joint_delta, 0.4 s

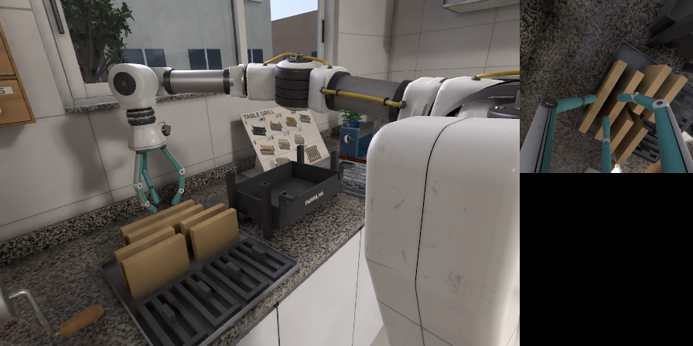R joints 102 -2 -94 47 -80 94 40, 621 129 126, -1 -1 -100, -99 -14 1, 48, tips 0 -29 200, 26 15 200, -27 15 200. Torso joints 340. Base. Camera -32 274 421, 77 -54 -35, -59 -80 -7

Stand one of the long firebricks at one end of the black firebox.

R495497498500495488502486t500502499i497499500m503499500 B500500500
